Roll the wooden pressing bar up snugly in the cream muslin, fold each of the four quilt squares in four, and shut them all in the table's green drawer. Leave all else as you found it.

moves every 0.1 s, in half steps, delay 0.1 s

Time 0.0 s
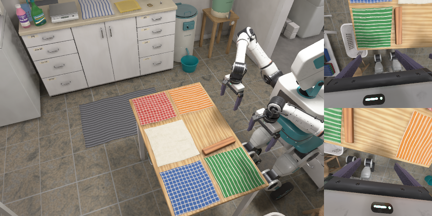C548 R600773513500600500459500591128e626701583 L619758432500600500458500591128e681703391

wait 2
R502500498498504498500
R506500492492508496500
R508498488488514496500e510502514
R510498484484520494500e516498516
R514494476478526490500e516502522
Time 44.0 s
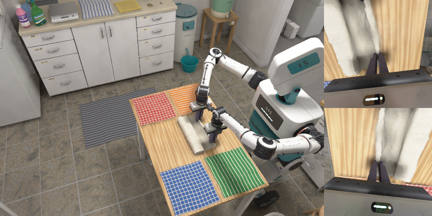C548 R557812508500600500405500468008e582734579 L573812467500600500595500532005e611732403

R504502502 L504502500
R504502502 L504502500
R504504502
L502502502500500498490
hold
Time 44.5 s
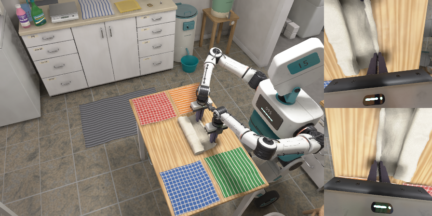C548 R557812509499600500405499468008e582734579 L574812467499600500595501533003e611732403

hold
hold
R516498508 L516496504
R530492512 L530492510
R536490512 L536490512
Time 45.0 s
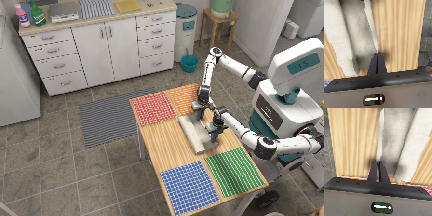C548 R560812510500600500405500468008e583735581 L577812468500600500595500533003e611731403

R538492514 L538492512e506482498
R544494516 L542496514
R546496516 L546496516
R544498514 L546498516
R540498514e516498516 L542498512
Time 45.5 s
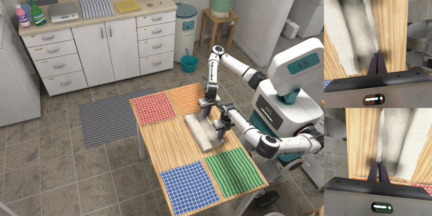C548 R572810514499600500405499468008e588736587 L588810472500600500595500533003e612728403

R532498512 L534498510
R522496508 L524496506
R510488504 L510486502
R500480500 L500476498
R494470496 L492466496
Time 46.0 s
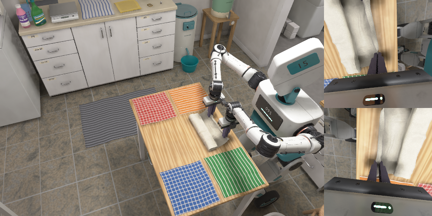C548 R577808516500600500405500468008e590735589 L593807474500600500595500532003e613726402

R490466494 L488460494e508478496
R486468496502500498500 L486460494502500500500
R484472494502500496500 L484466492502500498500
R480474492502500494500 L478470490504500496500
R476476490502500494500 L474472490504500494500
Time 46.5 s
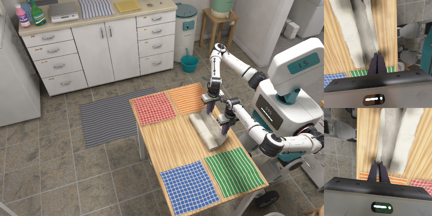C548 R573799514502600501405503468008e588731586 L589797472501600502595498532003e615723400

R474480490502500492500 L472476488506500492500
R474482490504500490500 L470480486508500490500
R472486488504500488500 L468484486508500490500
R470490488504500488500 L468486486508500488500
R470492490506500486500 L466490486510500486500
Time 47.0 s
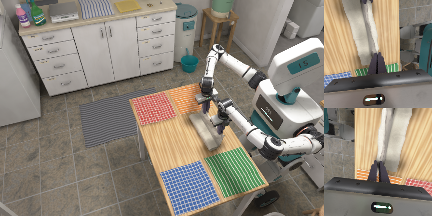C548 R566795511513599504406513468008e583729579 L581792468511599509594487532003e614726399

R468494490506500484500e476488454 L464492486510498486500
R468496490506500484500 L464496486510498486500
R470500490506500486500 L466500486510498488500
R472508490506500486500 L466508486510498488500e492518514
R472512490506500488500 L466514486508498490500
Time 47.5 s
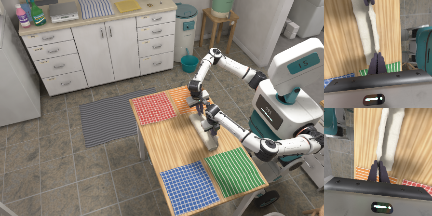C548 R557794508528596509409529469008e577728566 L571792465523595519591471531003e611732401

R474516492504500490500 L466518486508498490500
R476518494504500490500 L470522488508498490500
R478522494504500490500 L474528488508498492500
R482526494504500492500 L476534490506498492500
R486526494504500494500 L480534490506498494500
